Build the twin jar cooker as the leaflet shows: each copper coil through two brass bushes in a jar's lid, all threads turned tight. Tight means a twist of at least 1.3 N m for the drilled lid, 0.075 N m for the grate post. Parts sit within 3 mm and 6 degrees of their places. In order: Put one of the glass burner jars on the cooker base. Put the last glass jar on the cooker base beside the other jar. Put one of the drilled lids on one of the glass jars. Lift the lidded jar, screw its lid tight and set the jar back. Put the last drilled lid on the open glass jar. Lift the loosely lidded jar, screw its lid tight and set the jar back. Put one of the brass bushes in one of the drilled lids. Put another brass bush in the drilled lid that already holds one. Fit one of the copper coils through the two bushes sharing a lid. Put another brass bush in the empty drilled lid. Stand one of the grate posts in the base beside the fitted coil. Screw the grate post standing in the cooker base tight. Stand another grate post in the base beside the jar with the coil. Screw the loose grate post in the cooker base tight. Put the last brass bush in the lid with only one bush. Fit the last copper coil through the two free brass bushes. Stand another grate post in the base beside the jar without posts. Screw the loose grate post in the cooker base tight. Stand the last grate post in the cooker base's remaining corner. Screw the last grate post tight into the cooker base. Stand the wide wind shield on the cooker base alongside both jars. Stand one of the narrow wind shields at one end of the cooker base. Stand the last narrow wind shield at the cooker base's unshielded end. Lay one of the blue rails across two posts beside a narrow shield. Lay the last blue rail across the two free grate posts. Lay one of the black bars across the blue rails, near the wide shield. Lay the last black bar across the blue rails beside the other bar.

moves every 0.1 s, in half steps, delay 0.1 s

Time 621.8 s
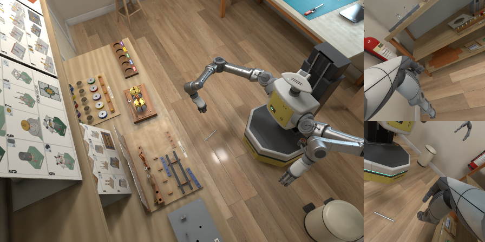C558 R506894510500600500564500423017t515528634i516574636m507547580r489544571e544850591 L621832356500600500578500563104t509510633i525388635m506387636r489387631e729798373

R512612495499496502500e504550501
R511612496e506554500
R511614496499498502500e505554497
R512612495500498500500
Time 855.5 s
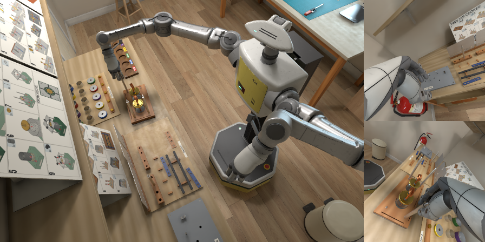C558 R383758492501600501512501401005t516537634i526559636m507558635r489544570e463699540 L529702320500600500577500564035t514475634i526423636m507423635r489457571e633669306

R504496501497610503500t501513495i498491496m500495497r500500497e566452582
R504496498497602503500t501512496r500500497
R505496497497590503500t500512497i498490497m499495498r500500497
R504496498497584503500t500512496r500501497e530468524
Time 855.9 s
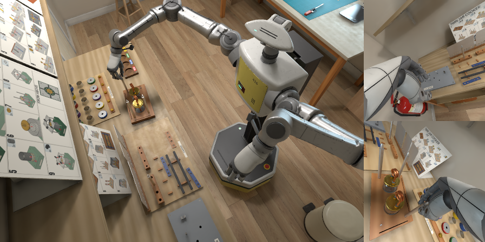C558 R384758492501600501442502419003t517539634i526559635m507557634r489544566e474690553 L530702320500600500577500564035t514475634i526423636m507423635r489457571e633669306

R504496498499582501500t501513496r500501497
R504496496500584503500t500513496r500501497
R504496496500590503500t500513496i497490496r500501497
R504496496500602503500t500513496e477504477
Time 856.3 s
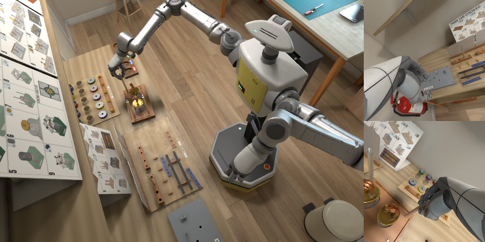C558 R384758492501600501406502465002t517539634i526559636m506556634r489545562e476688554 L529702320500600500577500564035t514475634i526423636m507423635r489457571e633670305

R501496496500612503500t500513496r500501498
R501496496501616501500t500513496
R501496496501616501500t500513496e441510424
R501496496503616500500t500513496
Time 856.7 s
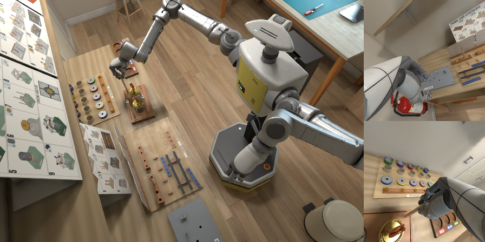C558 R384758492501600499405501532002t517539634i526559636m506555634r489546560e470689548 L530702320500600500577500564035t514475634i526423636m507423635r489457571e633669306

R501496496504616501500t500513496e439510400
R500496497504616498500t500514495
R501496499504594498500t500513495
R503496497503552500500t500514495m501497499
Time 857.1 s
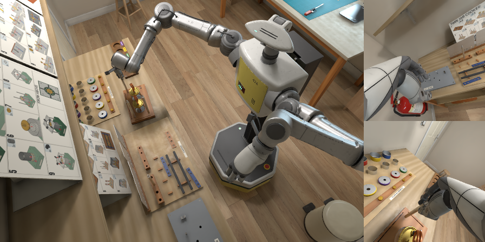C558 R384758492500600499467501594002t517539634i526559636m506555634r489546560e457692527 L530702320500600500577500564035t514475634i526423636m507423635r489457571e633670305

R501496499503518500500t499513496
Rt499513496i497489496
Rt499513496
R501496499500498500500t499507498i498494498m500498499
